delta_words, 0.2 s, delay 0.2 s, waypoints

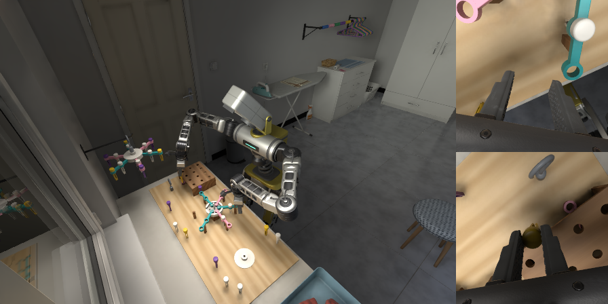R -362 935 1071, -22 97 -4, -17 0 99, 22. L 15 985 812, 5 100 1, 13 -2 99, 42. Base. Camera 1113, -3 59 81, 100 6 0

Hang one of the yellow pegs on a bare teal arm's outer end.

R right 40 up 25 near 28 ccw 14 close 8 L right 48 near 39 ccw 6 tipright 3 B500500500
